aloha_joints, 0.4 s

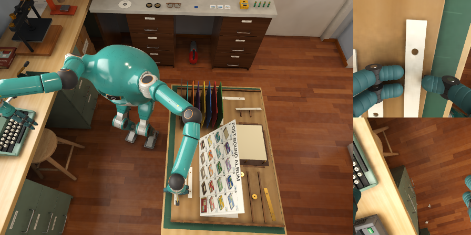R joints 164 -3 107 80 59 109 44, 513 -242 1115, 0 0 -100, 0 100 0, 126, tips 0 -75 146, 12 74 147, -12 74 147. L joints 125 93 -113 75 -68 72 -69, 535 528 811, 1 -1 -100, 33 -94 1, 20, tips 0 19 130, 12 -17 130, -12 -17 130. Torso joints 346. Base. Camera 725 592 2002, -45 -15 -88, -31 95 0
[2.175, 1.621, -1.976, 1.301, -1.180, 1.263, -1.208, 0.16, 0.000, 0.019, 0.130, 0.012, -0.017, 0.130, -0.012, -0.017, 0.130, 2.858, -0.052, 1.868, 1.402, 1.038, 1.901, 0.772, 1.00, 0.000, -0.075, 0.146, 0.012, 0.074, 0.147, -0.012, 0.074, 0.147, 0.346, 0.000, 0.000, 0.000]

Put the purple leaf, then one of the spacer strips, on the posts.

[2.165, 1.617, -1.976, 1.300, -1.178, 1.252, -1.210, 0.16, 0.000, 0.017, 0.130, 0.012, -0.017, 0.131, -0.012, -0.017, 0.131, 2.857, -0.052, 1.869, 1.399, 1.038, 1.901, 0.774, 1.00, 0.000, -0.075, 0.146, 0.012, 0.074, 0.147, -0.012, 0.074, 0.147, 0.346, 0.000, 0.000, 0.000]
